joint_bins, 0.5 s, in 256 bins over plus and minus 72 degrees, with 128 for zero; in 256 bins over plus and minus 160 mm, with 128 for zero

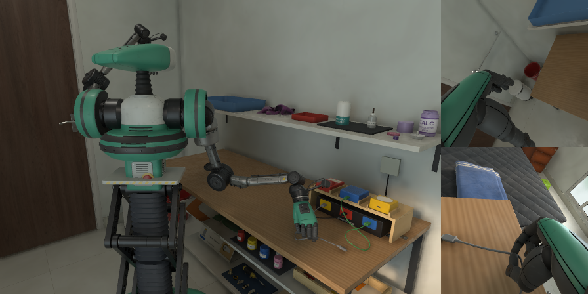R joints 13 9 115 101 -43 -79 66, -191 -624 48, -1 -17 -99, -100 5 0, 0, tips 18 38 107, 19 51 108, 7 45 63, -10 43 56, -22 42 51. L joints 114 20 -54 79 68 -115 49, 484 77 625, 0 0 -100, -100 0 0, 96, tips 15 12 123, 21 -106 124, 4 -106 125, -13 -107 122, -28 -104 102. Torso joints 327. Base. Camera -1097 -319 636, 97 2 -26, 2 -100 -1

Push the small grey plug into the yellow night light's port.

130 120 130 125 129 138 134 0 128 128 128 128 128 128 128 128 128 128 128 128 128 128 128 128 128 128 128 128 128 128 255 128 128 128 128 128 128 128 128 128 128 128 128 128 128 128 128 128 128 128
